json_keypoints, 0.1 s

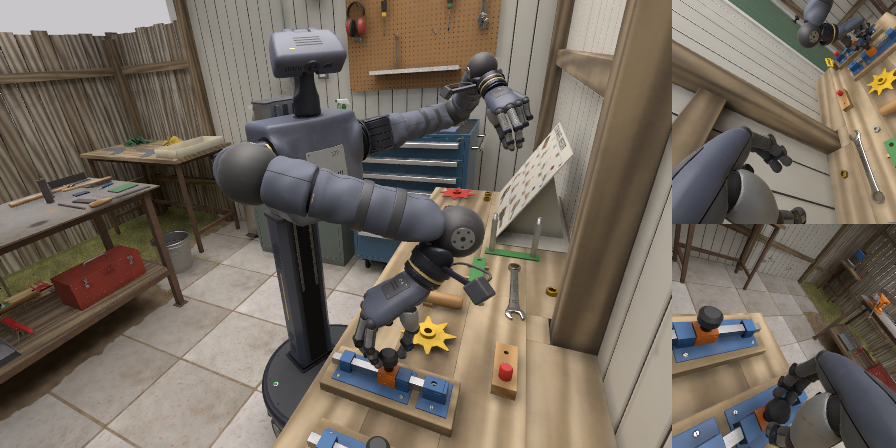R 562 -237 83, -1 0 -100, -49 -87 1, 25, tips 15 26 125, 24 66 126, 6 66 125, -10 43 56, -22 42 51. L 461 280 302, 38 5 -92, -66 72 -23, 47, tips 15 -16 124, 24 -78 126, 7 -78 125, -10 -40 66, -21 -39 59. Base. Camera 850 -530 508, -73 54 -42, 62 78 -8
{"right": {"points": [563.9, -236.2, 203.5, 573.3, -217.1, 83.2, 551.0, -256.5, 83.7], "thumb": [14.6, 25.6, 124.6], "index": [23.9, 66.1, 126.0], "middle": [5.8, 65.7, 125.2], "ring": [-10.2, 42.9, 56.0], "little": [-22.1, 42.3, 50.8]}, "left": {"points": [415.5, 273.6, 412.9, 439.1, 304.1, 294.4, 483.4, 256.1, 309.8], "thumb": [15.0, -15.8, 124.5], "index": [23.6, -77.8, 125.6], "middle": [6.8, -78.2, 125.1], "ring": [-9.7, -40.4, 66.2], "little": [-21.1, -39.3, 59.2]}, "base": [0.0, 0.0, 0.000]}

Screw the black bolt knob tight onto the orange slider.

{"right": {"points": [564.6, -237.2, 203.4, 571.7, -213.1, 83.3, 554.9, -261.0, 83.4], "thumb": [14.7, 22.6, 124.5], "index": [23.9, 69.0, 125.9], "middle": [5.8, 69.2, 125.3], "ring": [-10.4, 43.1, 56.0], "little": [-21.8, 42.3, 50.7]}, "left": {"points": [415.9, 273.5, 412.8, 439.2, 304.3, 294.2, 483.9, 255.9, 309.8], "thumb": [14.9, -16.0, 124.5], "index": [23.5, -77.8, 125.2], "ring": [-9.8, -40.3, 65.5], "little": [-20.9, -39.4, 59.3]}, "base": [-0.1, 0.0, 0.000]}
